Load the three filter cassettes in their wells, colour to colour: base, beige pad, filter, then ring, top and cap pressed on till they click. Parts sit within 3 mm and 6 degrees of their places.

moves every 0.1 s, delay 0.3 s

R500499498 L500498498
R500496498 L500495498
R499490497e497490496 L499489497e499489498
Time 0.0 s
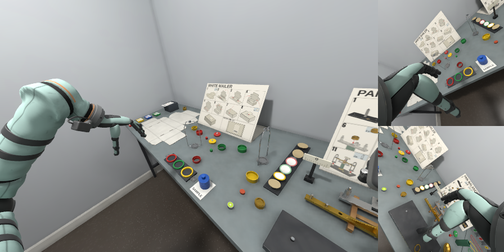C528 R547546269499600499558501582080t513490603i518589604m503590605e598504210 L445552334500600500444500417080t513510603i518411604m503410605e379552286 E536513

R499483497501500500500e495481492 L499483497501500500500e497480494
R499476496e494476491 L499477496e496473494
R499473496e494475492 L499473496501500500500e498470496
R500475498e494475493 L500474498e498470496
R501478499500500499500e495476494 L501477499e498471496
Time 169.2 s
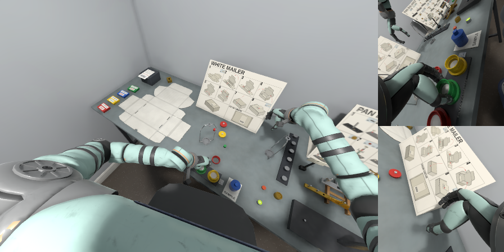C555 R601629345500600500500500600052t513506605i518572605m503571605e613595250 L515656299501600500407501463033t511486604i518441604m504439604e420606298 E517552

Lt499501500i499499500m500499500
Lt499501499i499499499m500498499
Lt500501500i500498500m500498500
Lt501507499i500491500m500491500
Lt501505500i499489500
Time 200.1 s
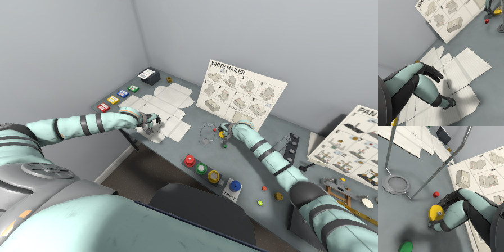C555 R548661348500600500470500595036t513514605i518563605m503562605e587607259 L455639347501600500461500408053t512494605i518428605m503428605e384573290 E517552

R502470491500497501500
R504465484499496501500
R506468472499495502500
R509476461499494502500
R510485454499494502500
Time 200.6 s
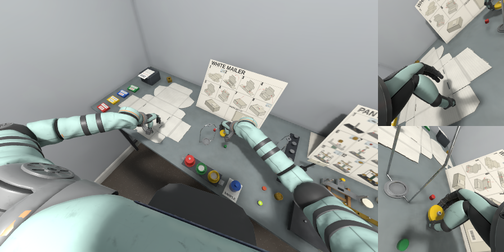C555 R549653346499600500468499595036t513514605i518563606m503562605e590606258 L455639347501600500461500408053t512494605i518428605m503428605e384573289 E517552

R508492451499494502500
R503497451498494502500
R496499451498495502500
R486500454498495502500
R477500457498494502500
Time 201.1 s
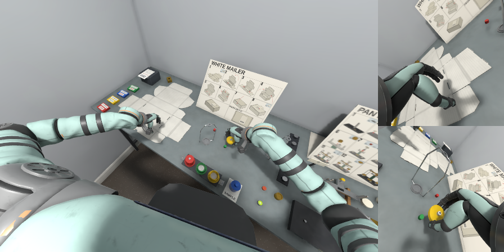C555 R552642326496600499459499591036t512514605i518563606m503562605e604607244 L455639347501600500461500408053t512494605i518428605m503428605e384573290 E517552

R470500461499494502500
R466500465499494502500
R467500469499495502500
R472501474499496501500
R479503480499497501500
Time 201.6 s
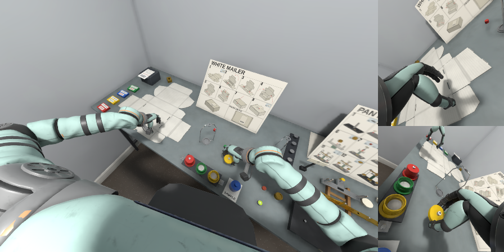C555 R543643302494600497450500586036t512514605i518563606m503562605e606609229 L455639347501600500461500408053t512494605i518428605m503428605e384573290 E517552

R487504486499497501500
R494502493
hold
hold
hold
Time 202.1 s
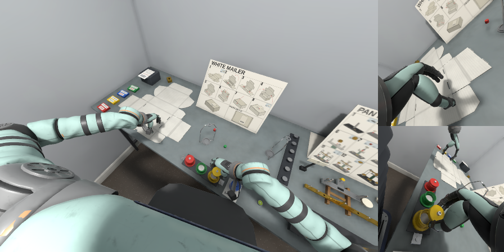C555 R530644290492600495444500583036t512514605i518563606m503562605e601614225 L455639347501600500461500408053t512494605i518428605m503428605e385573290 E517552

R499505498
R498512497
R498512498
R500509499
R501505499
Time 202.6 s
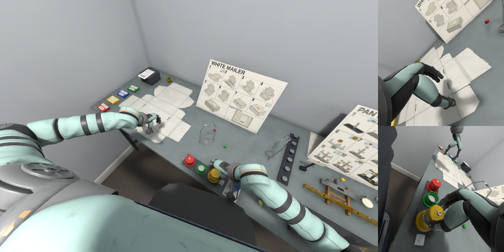C555 R529647289492600494443500582036t512514605i518563606m503562605e600615224 L455639347501600500461500408053t512494605i518428605m503428605e384573290 E517552

R501503499
R502501500
R502500501501500499500
R501501500503500497500
R499501498504500495500
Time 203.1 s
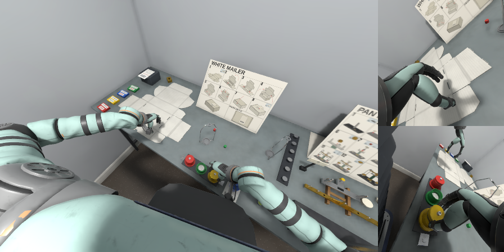C555 R529651289492600494443500582036t512514605i518563606m503562605e599616222 L455639347501600500461500408053t512494605i518428605m503428605e384573290 E517552

R499501497503500495500
R499501498503500496500
hold
R500499498
hold
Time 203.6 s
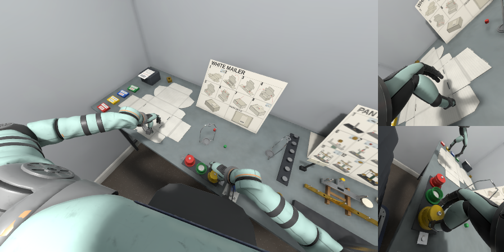C555 R529652289499600499443500582036t512514605i518563606m503562605e598617222 L455639347501600500461500408053t512494605i518428605m503428605e385573290 E517552

hold
Rt501517496i500488497m501493498
Rt500506499i500496499m500498499
Rt500499500i500501500m500501500
Rt500499500i500502500m500502500
Rt500499500i500502500m500502500
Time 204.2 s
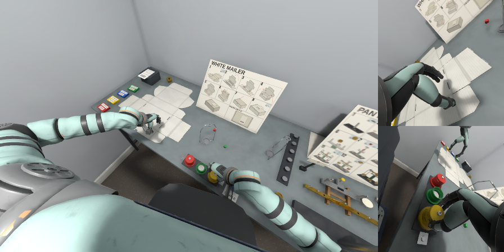C555 R529652289500600500443499582036t512513605i518562605m503562605e597617221 L455639347501600500461500408053t512494605i518428605m503428605e385573290 E517552

Rt500498500i500502500m500502500
Rt500496500i500505500m500505500
Rt500497500i500503500m500504500
Rt501500500
hold
R500497499
R500490499t500501500
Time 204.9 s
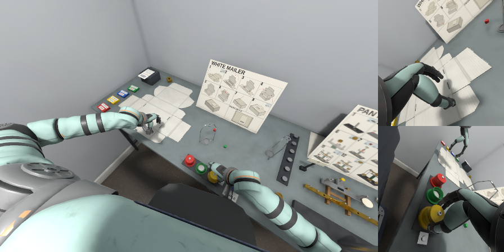C555 R529652289500600500443500582046t512509605i518568606m503568605e597617221 L455639347501600500461500408053t512494605i518428605m503428605e385573290 E517552

R500484498
R500488498
hold
hold
Rt500503500i500497500m500497500
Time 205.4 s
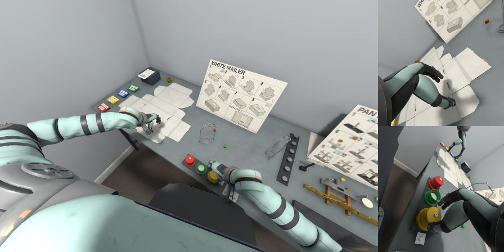C555 R528648288500600500443499582046t513510605i518568605m503568605e597617222 L455639347501600500461500408053t512494605i518428605m503428605e385573290 E517552

Rt500508500i500492500m500491500
Rt500512500i500488500m500488500
Rt500512500i500488500m500488500
Rt500506500i500494500m500494500
Rt500504500i500496500m500496500
Rt500502499i500497499m500498499
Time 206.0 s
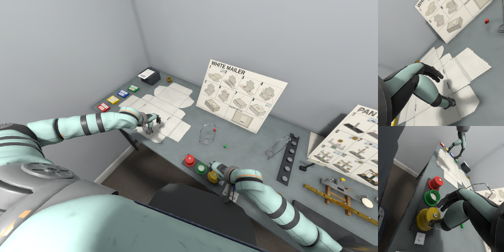C555 R528648288500600500443500582028t513518605i518559606m503559606e597617222 L455639347501600500461500408053t512494605i518428605m503428605e385573290 E517552

Rt501509498i499492498m500496499
R501499499t500502499i500498499m500499499
R501501499t500508498i500495499m500497499
R501504499t499497501i500504501m500502501
R500505499
R500504499
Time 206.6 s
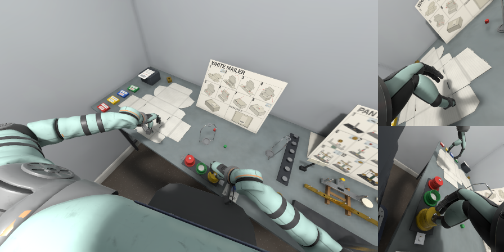C555 R528648288500600500443500582010t514528603i517550604m503552605e597617222 L455639347501600500461500408053t512494605i518428605m503428605e385573290 E517552

R501505499
R501506499t500497501
R501508499t500496501i500503501
R501510499m501502501
R501512498t500495501i501503501m501503501
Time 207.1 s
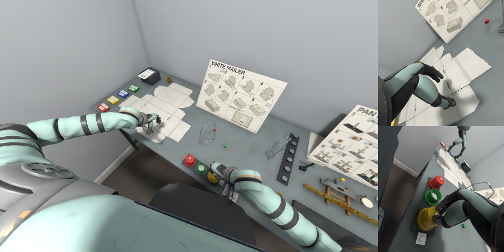C555 R528650289500600501443499582012t513527604i517552605m503552605e597617222 L455639347501600500461500408053t512494605i518428605m503428605e385573290 E517552

R501513498i501504501
R501514499t500494502
Rm500503501
Rt501501500i500499500m499500500
Rt501510497i500493498m500496499
Rt502518494i500488496m500494498 E498500
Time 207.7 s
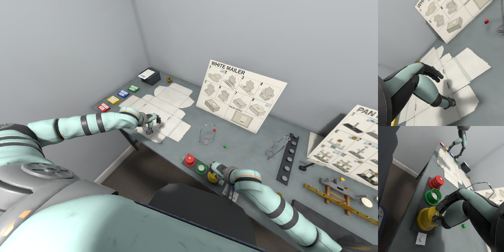C555 R529650290499600501443499582012t513527603i518552605m504553605e597617222 L455639348501600500461500408053t512494605i518428605m503428605e385573291 E517552

Rm500494498 E482500
E453500
Rt502508497i499496499 E421500
Rt501502500i499501501m500500501 E402500
Rt501497502i500505502m500502502 E402500
R501511501t501496502i500506502 E423500
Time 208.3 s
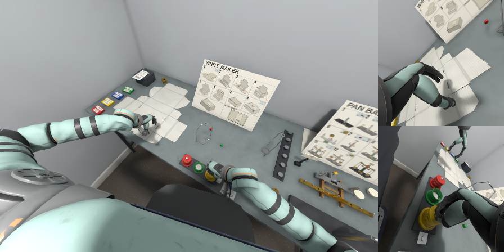C555 R524650291499600501437499578000t513535601i518544602m504548602e597617229 L447639344501600500468500405053t512494605i518428605m503428605e381573283 E513552

hold
hold
hold
hold
hold
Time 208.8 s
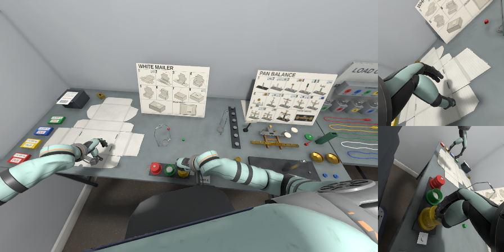C555 R496651295499600501410499543000t513535600i517544602m503548602e589617271 L403639309501600500512500401053t512494605i518428605m503428605e370573224 E487552

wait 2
R501503501
R501494501t500497502i500504502m500502502
R500484502500501499500t499500500i500499500m500499500
R503475502500503499500t500501499i500498499m500499499
R510468506501505500500t500492501i500508501m500507500
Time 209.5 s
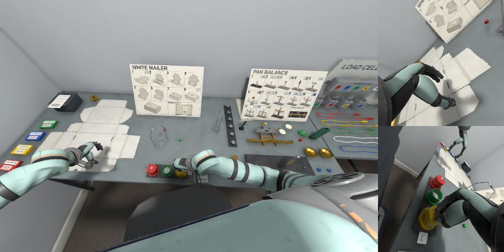C555 R495650294499600500409499541002t513533602i517546603m503549603e588617272 L401639306501600500515500401053t512494605i518428605m503428605e371573221 E486552

R518464512501507499500t500483502i500517502m500515501
R529469521501510498500t500477503i500523502m500520502
R537477529501511499500t500481502i500518501m500516501
R542485533501510499500m500510501
R544491534501510498500t500494500i500505500
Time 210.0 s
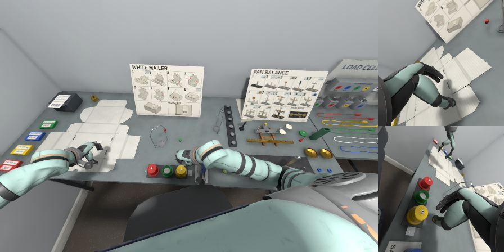C555 R500635299501600501413501549022t513523603i518557605m503559604e588616275 L402639306501600500515500401053t512494605i518428605m503428605e371573221 E486552

R544495534501511498500e529480496
R544498533501511498500e527481492
R546499531502511498500e527480490
R548499528502511498500e526479487
R550500523501511498500e525479484
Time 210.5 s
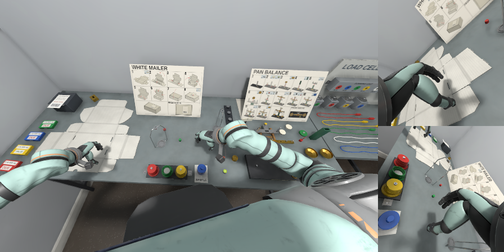C555 R523629317504600502425502566052t512507604i518572605m503572605e604605276 L401639306501600500515500401053t512494605i518428605m503428605e371573220 E486552

R551500519501510498500e524479482
R553499515502510498500e522479479
R554499511502511498500e520479476
R554499507501511498500e518479474
R555500505501511498500e515481474
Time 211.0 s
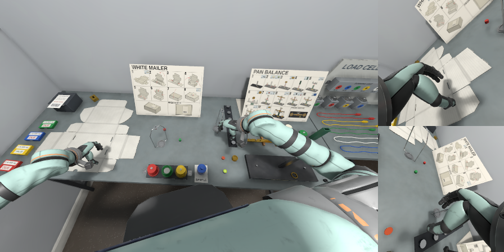C555 R550629331507600502439503579052t512507604i518572605m503572605e619593268 L401639306501600500515500401053t512494605i518428605m503428605e371573220 E486552

R555500504501511498500e512483475
R554501504501510497500
R550501503501509497500
R543502502501509498500
R532503502501507499500
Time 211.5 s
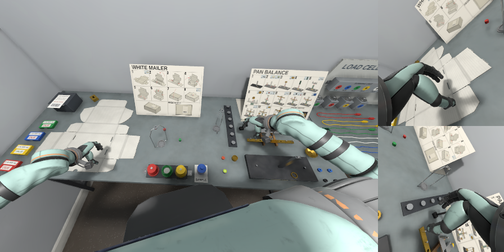C555 R581629335510599502457502590052t512507604i518572605m503572605e628582255 L401639306501600500515500401053t512494605i518428605m503428605e370573221 E486552

R521503501501505499500
R511502500
hold
hold
hold
